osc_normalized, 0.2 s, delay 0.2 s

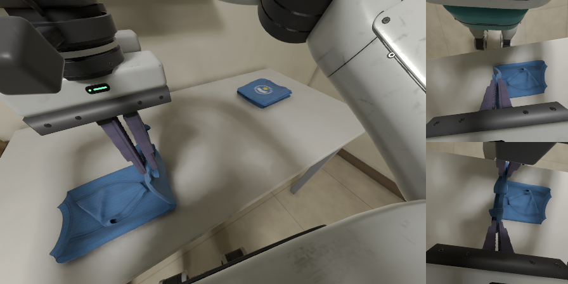R 465 71 964, -4 -1 -100, -19 98 0, 7. L 324 43 964, 0 1 -100, -19 98 1, 8. Base. Head -18 47. Camera 146 -25 1180, 65 -21 -73, -31 -95 0

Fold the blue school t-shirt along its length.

[0.007, -0.039, -0.002, 0.000, 0.001, -0.025, 0.90, 0.004, -0.030, -0.001, -0.013, 0.005, -0.029, 0.88, 0.000, 0.000, 0.030, 0.000, 0.000]
